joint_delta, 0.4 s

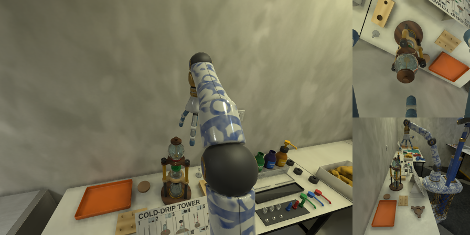R joints -1 16 -15 52 4 113 -101, 465 -60 540, 0 0 -100, 0 100 0, 142, tips 0 -82 147, 71 41 147, -71 41 147. Torso joints 578. Base. Head -14 25. Camera 31 129 816, 88 -22 -42, -24 -97 0

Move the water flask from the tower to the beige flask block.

R500501500499500500500500 B510501494
